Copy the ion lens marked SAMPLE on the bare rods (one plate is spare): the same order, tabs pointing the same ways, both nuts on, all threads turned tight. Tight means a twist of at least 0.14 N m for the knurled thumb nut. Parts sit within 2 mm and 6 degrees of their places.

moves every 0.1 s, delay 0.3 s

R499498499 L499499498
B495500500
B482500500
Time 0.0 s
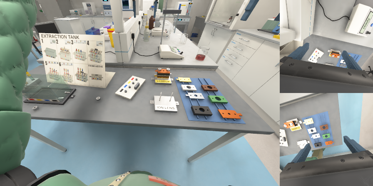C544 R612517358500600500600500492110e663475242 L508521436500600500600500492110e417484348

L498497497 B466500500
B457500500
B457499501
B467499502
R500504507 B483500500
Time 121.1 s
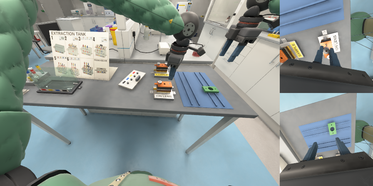C544 R607555363500600500492500400060e680513261 L540576351500600500448500415021e419483348

L499502498
L499503498
L499504499
L498504499
L498504499
L499504499
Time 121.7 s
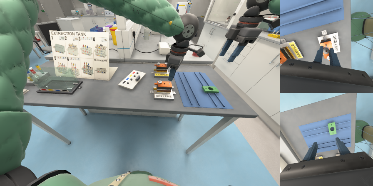C544 R607555363500600500492500400060e680513261 L540578351500600500448500415021e420483348

L500504499
L499504499
L499504499
L499504499
L499504499
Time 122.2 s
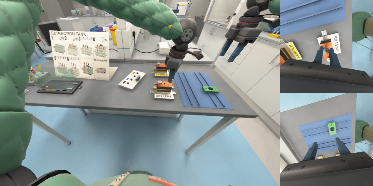C544 R607555363500600500492500400060e680513261 L540581351500600500448500415021e420484349

L499504499
L499504499
L499504499
L499504499
hold
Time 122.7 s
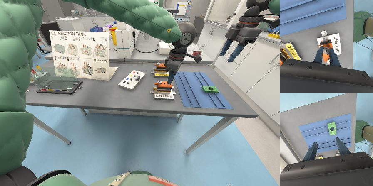C544 R607555363500600500492500400060e680513261 L540583351500600500448500415021e421486350

hold
L499501499500523500500
L499501499500547500500
L499501499500559499500e494533518
L499501499500560499500
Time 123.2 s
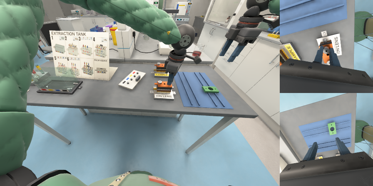C544 R607555363500600500492500400060e680513261 L540584351500600500439500421021e421487351

L499501499500560500500
L499500499500560500500
L499500499500560499500e498530513
L499500499500560499500
L499500499500559499500
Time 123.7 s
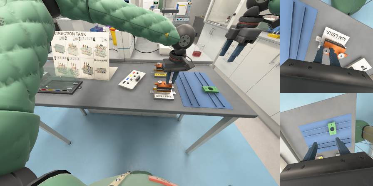C544 R607555363500600500492500400060e680513261 L540584351500600500403500524021e417502358

L499500499500560500500
L499500499500560500500e501526510
L500500499500561499500
L500500499500560499500
L499500499500559500500e502523507
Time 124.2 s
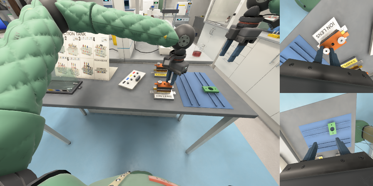C544 R607555362500600500492500400060e680513261 L540584351500600500463500593021e416514363

L499500499500560500500
L499500498500560500500
L499500498500560499500e502522506
L499500498500560499500
L499500498500559500500
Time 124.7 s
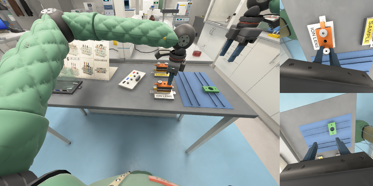C544 R607555362500600500492500400060e680513261 L540584351500600500563500578021e415524366

L499500498500560500500
L499500498500559500500e503521505
L499500498500560500500
L499500498500560500500e503518504
L499500498500560500500
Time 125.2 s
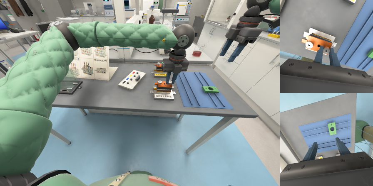C544 R607555362500600500492500400060e680513261 L540584351501600501599500483020e415533368

L499500498500560500500
L499500498500556500500e503516503
L499500498500537500500
hold
hold
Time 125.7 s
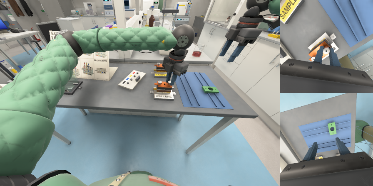C544 R607556362500600500492500400060e680513261 L540585351501600500528500404020e416540369

hold
L499499499
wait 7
L499499499500497500510
L499500498500491500500
L499500498500473500500
L499499499500454500500
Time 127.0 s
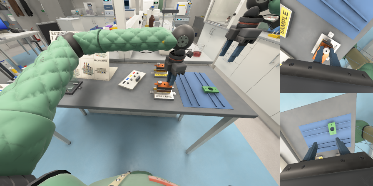C544 R607556362500600500492500400060e680513261 L540585351501600500525500403020e416540369

L499498499500444500500e500490499
L498498499500442500500
L499498499500441500500
L499499499500440500500e501488498
L499499499500441500500
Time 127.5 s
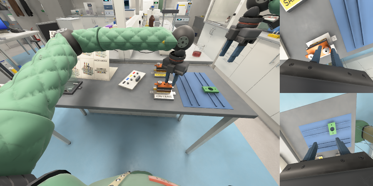C544 R607556362500600500492500400060e680513261 L540585351500600500590500457030e415536368

L499498499500441500500
L499498499500440499500e501487497
L499498499500442499500
L499498499500442499500
L499499499500441500500e503486497
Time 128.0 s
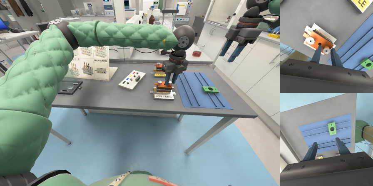C544 R607555362500600500492500400060e680513261 L540585351500600500587500549030e415528367

L499499499500441500500
L499498499500442500500e503484496
L499498499500441499500
L499498500500441499500e504482495
L499499499500442500500
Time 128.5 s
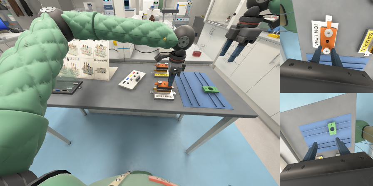C544 R607555362500600500492500400060e680513261 L540585350500600500491500600030e415518364

L499498499500441500500
L499499499500442500500e505482494
L499498499500442499500
L499498499500442500500
L499498499500440500500e508479492
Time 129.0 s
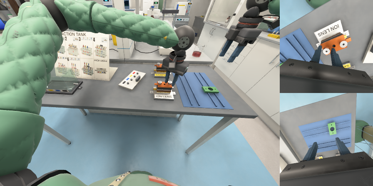C544 R607556362500600500492500400060e680513261 L540585351500600500414500550030e416508360

L499499499500442500500
L499498499500445500500
L499498499500465500500e507487494
L499498499500486499500
hold
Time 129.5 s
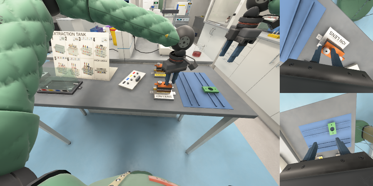C544 R607556362500600500492500400060e680513261 L540585351500600500416500446030e419495355

hold
L499499499500503500483
L499499499500509500500
L499499499500528500500
L499498499500547500500
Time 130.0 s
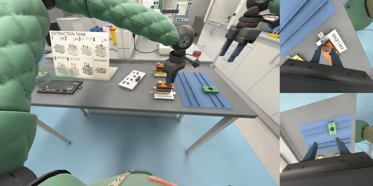C544 R607555363500600500492500400060e680513261 L540585351501600500418501442030e419493354

L499498499500556500500
L499498499501559500493e499528513
L499498499501559500504
L499498499500558500500e500525511
L499498499500559500500
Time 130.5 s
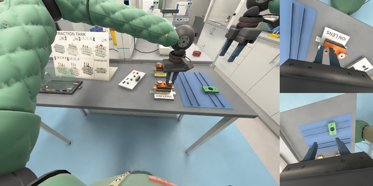C544 R607555362500600500492500400060e680513261 L540585350500600500401500517020e416504359

L500498499500559500500
L500498499500559499500e501526509
L500498499500558499500
L500498499500559500500
L500498499500559500500e502523507
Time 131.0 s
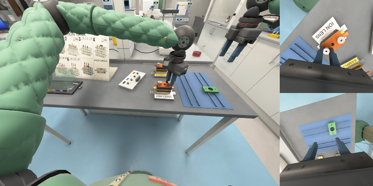C544 R607556362500600500492500400060e680513261 L540585351500600500475500597020e415515363

L500498498500558500500
L500498498500558499500
L500498498500559499500e502521506
L500498498500559500500
L500498498500560500500
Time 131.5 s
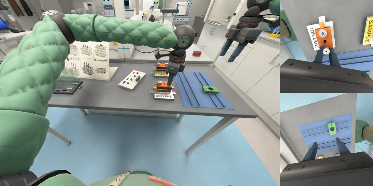C544 R607555362500600500492500400060e680513260 L540585351500600501564500577020e415525366

L500498498500559500500e503521505
L499498498500559500500
L499498498500559500500e504516503
L499498498500558500500
L499498498500560500500
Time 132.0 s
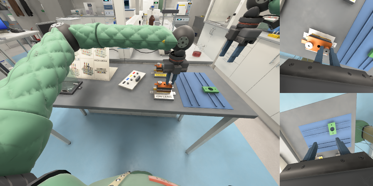C544 R607556362500600500492500400060e680513260 L540585351500600501598500482020e415534368

L499498498500559500500e505515503
L499498498500555500500
L499498498500535500500
L498498498500514500500
L498498498500503500500
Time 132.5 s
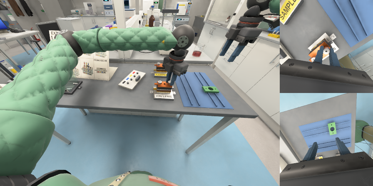C544 R607555362500600500492500400060e680513261 L540585351501600500535500406020e416540369

hold
hold
L499499499500500500500
hold
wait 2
L498498499500496500511
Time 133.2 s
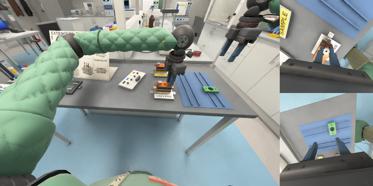C544 R607555362500600500492500400060e680513261 L540585351501600500522500403020e416541369

L498498498500490500500
L498498498500472500500
L498498499500454500500
L499498499500443500500e501490499
L500499499500442500500
L500499499500442500500e503487498
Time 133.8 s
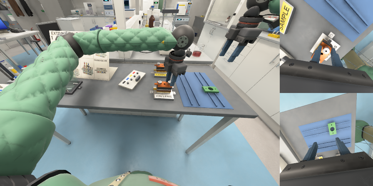C544 R607555362500600500492500400060e680513261 L540585350501600500548500412031e415539369

L499499499499442500500
L498498499499441500500
L499498499500441500500
L499498499500443500500e501487498
L499498499500442500500
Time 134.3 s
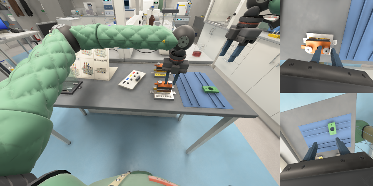C544 R607555362500600500492500400060e680513261 L540585351500600500600500498031e415532368

L499498499500441499500
L499499499500441500500e502487497
L499498499500442500500
L499498499500441500500e504482495
L499499499500441500500
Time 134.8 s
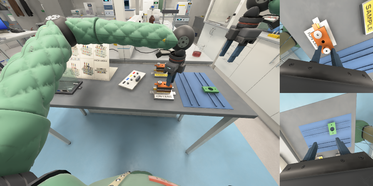C544 R607556362500600500492500400060e680513261 L540585351500600500543500590031e415524366

L499498499500442500500
L499498499500442500500
L499498499500442500500e505481494
L499499499500442500500
L499498499500442500500
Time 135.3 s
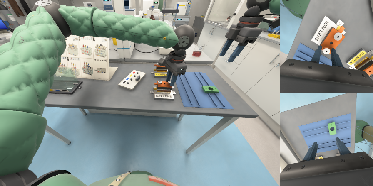C544 R607555362500600500492500400060e680513261 L540585351500600500443500582031e415513362

L499498499500442500500
L499498499500442500500e507478492
L499498499500441500500
L499498499500442500500
L499499499500441500500
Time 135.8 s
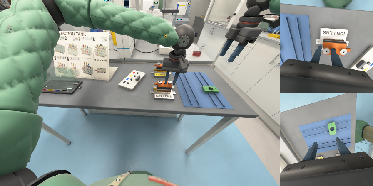C544 R607555362500600500492500400060e680513261 L540585351500600500400500503031e417501358

L499499499500446500500
L499498499500464500500
hold
hold
hold
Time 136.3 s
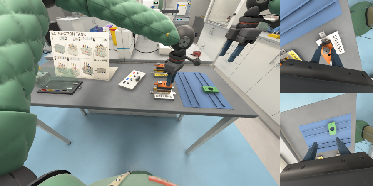C544 R607555363500600500492500400060e680513261 L540585351500600500446500416031e420489352

L499499499500503500483
L499499499500509500500
L499499499500528500500e500515509
L499499499501546500500
L499499499501556500500
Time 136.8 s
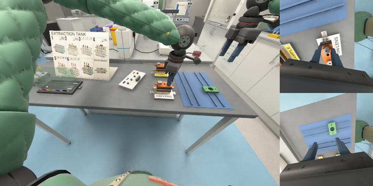C544 R607555363500600500492500400060e680513261 L540585351500600500445500416029e420490352

L499499499500558500493
L499499499500558500504
L499499499500560500500e498529513
L499499499500560500500
L499499499500559500500
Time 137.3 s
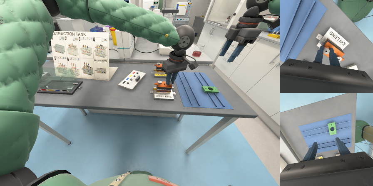C544 R607556362500600500492500400060e680513261 L540585351500600500401500486019e417502358

L499499499500557499500
L499498499500559500500e500525509
L499498499500559500500
L499498499500558500500
L499498499500558500500e502522507
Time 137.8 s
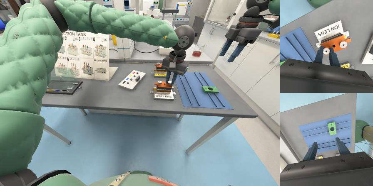C544 R607555362500600500492500400060e680513261 L540585351500600500439500580020e415514363

L499498499500559500500
L499498498500559500500
L499498498500558500500e503521506
L499498498500559500500
L499498498500559500500
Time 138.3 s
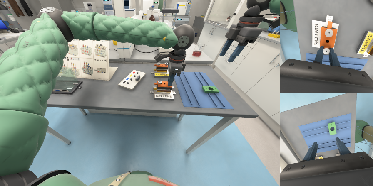C544 R607555362500600500492500400060e680513261 L540585351500600500538500592020e415524366

L499498498500558500500e503519505
L499498498500559500500
L499498498500559500500
L499498498500559500500e503518504
L499498498500559500500
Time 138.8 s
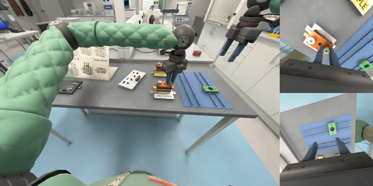C544 R607555362500600500492500400060e680513260 L540585351500600500600500503020e415533367

L499498498500559500500
L499498498500559500500e503516503
L499498498500555500500
L499498498500536500500
L499498498500513500500
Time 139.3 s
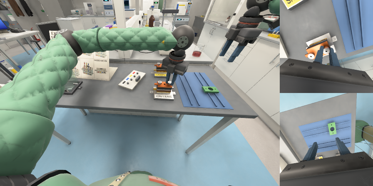C544 R607556362500600500492500400060e680513260 L540585351501600500553500415019e416540369

hold
hold
L498498498500497500511
L498498498500490500500
L498498498500472500500
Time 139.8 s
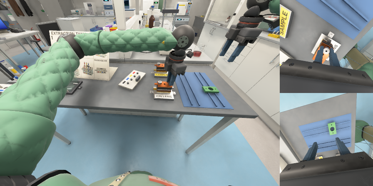C544 R607555362500600500492500400060e680513261 L540585351500600500523500403019e416542369

L499498499500453500500e501490499
L499499499500443500500
L499499499500441500500
L499499499500441500500e502488498
L499498500500442500500
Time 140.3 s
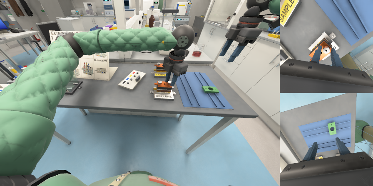C544 R607555362500600500492500400060e680513261 L540585351500600500572500431031e416538369

L499498499500442500500
L499499499500442499500
L499498499500442499500e500489498
L499498499500442500500
L499498499500442500500e503485497
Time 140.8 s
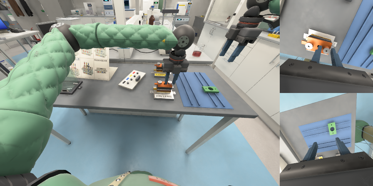C544 R607555362500600500492500400060e680513261 L540585351500600500596500528031e415531367

L500499498500441499500
L499498499500442499500e502485496
L499498499500442500500
L499498499500442500500
L499499499500441500500e504484496
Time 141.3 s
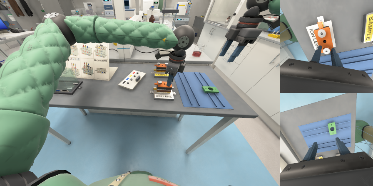C544 R607555362500600500492500400060e680513261 L540585350500600500523500597031e415522365

L499499500500441499500
L499498499500441499500
L499498499500441500500e505482494
L499498499500441500500
L499498499500441500500e507479492
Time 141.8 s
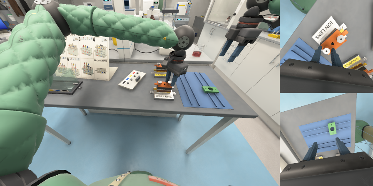C544 R607556362500600500492500400060e680513261 L540585351501600500428500569031e415512362

L499499499500442500500
L499498499500443500500
L499498499500441499500e508478491
L499498499500442499500
L499498499500446500500
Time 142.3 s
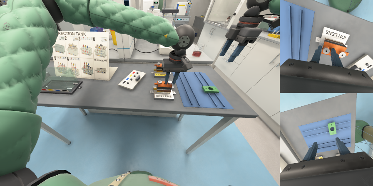C544 R607555362500600500492500400060e680513261 L540585351500600500404500472031e418499357

L499499499499465500500
hold
L498499499500498500500
hold
L499498499
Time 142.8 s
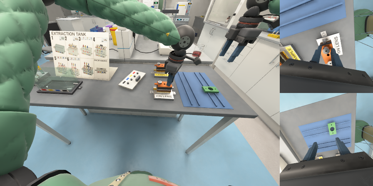C544 R607555363500600500492500400060e680513261 L540585351500600500447500415030e419490353

hold
hold
hold
hold
hold
L500498498500503500483
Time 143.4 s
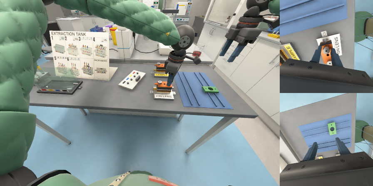C544 R607555363500600500492500400060e680513261 L540585351500600500447500415030e420490352

L500498498500509500500
L499499499500527500500
L498499499500546500500e497524513
L499499499500556500500
L499499499500559499493
L499499500500559499504
L499499500500558499500e499526511
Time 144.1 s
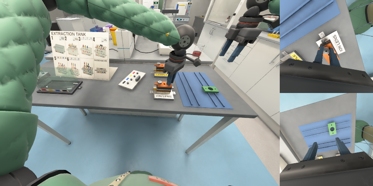C544 R607555363500600500492500400060e680513261 L540585350500600500415500447020e418497356

L500499500501559500500
L500499500501559499500
L500499500500558499500
L501499500500558499500
L501499499500559499500e501525509
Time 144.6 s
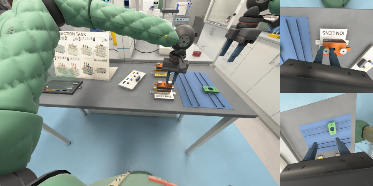C544 R607555362500600500492500400060e680513261 L540585350499600500412500548020e416510361

L501499499500558499500
L501499499500558499500
L501499499500558499500e501524507
L501499498500559499500
L501499498500558499500
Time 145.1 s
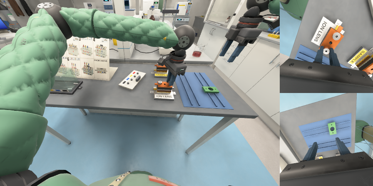C544 R607556362500600500492500400060e681513261 L540585351499600500507500600019e416521365

L501499497500558499500e503521505
L501499497499558499500
L501499497499558500500
L501499497500559500500e504519505
L500499497500559500500
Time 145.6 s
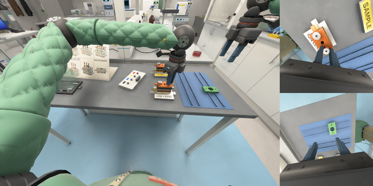C544 R607555362500600500492500400060e681513260 L540584351500600501590500543020e415529367

L500499497499559500500
L500499497499558500500e503519504
L499499497499559500500
L499499497500559500500
L499499497500555500500e504514502
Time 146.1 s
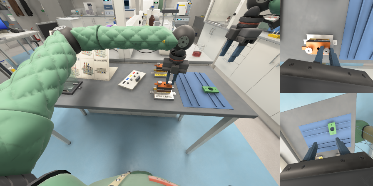C544 R607556362500600500492500400060e680513260 L540585351500600501588500452020e416537368

L499499497500535500500
L499499498500514500500
hold
L498499498
L498499498500499500511
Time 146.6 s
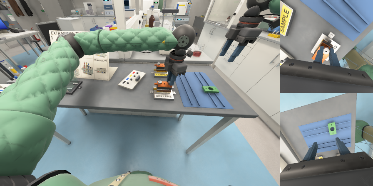C544 R607555362500600500492500400060e680513260 L540584351500600501524500403019e416541369

L498499498500497500500
L498499498500491500500
L499498498499472500500
L499498499499454500500
L499499499500443500500
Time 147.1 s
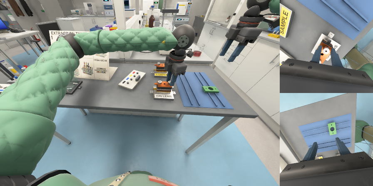C544 R607555362500600500492500400060e680513261 L540585350500600501528500404030e416541369

L499499499500441500500e501487498
L499498499500442500500
L499498499500441500500
L499499499500442499500
L499499499500442499500e501489498
